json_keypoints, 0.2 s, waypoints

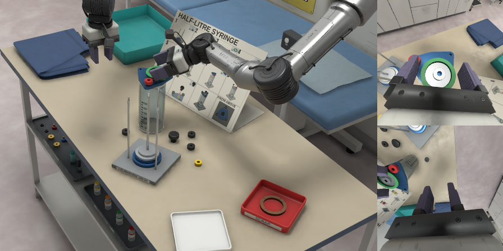R 614 -238 323, 0 0 -100, 99 -15 0, 33. L 426 -206 237, 63 -61 -48, -70 -71 0, 86. Base. Camera 1433 1037 1191, -55 -59 -59, -76 65 6
{"right": {"points": [614.1, -237.7, 443.2, 587.8, -233.5, 323.2, 640.3, -241.7, 323.2]}, "left": {"points": [350.9, -131.9, 294.5, 388.8, -243.6, 236.9, 463.3, -167.7, 236.9]}, "base": [0.0, 0.0, 0.000]}

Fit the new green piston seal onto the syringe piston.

{"right": {"points": [613.9, -237.5, 443.1, 587.6, -233.4, 323.1, 640.1, -241.6, 323.1]}, "left": {"points": [342.0, -123.0, 273.3, 386.0, -240.9, 236.1, 460.5, -165.0, 235.7]}, "base": [0.0, 0.1, 0.000]}
